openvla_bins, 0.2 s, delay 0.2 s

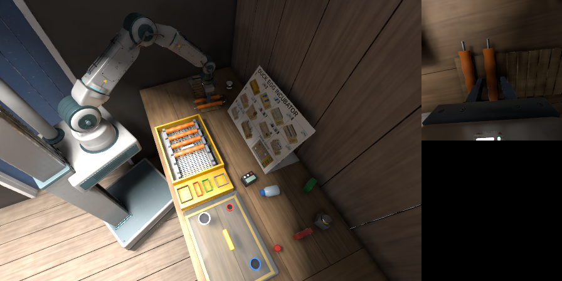R -20 -247 1184, 0 55 83, -28 -80 53, 39. Base. Camera 881, 0 -55 -83

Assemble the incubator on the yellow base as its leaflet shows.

128 128 128 128 128 128 91 128 128 128
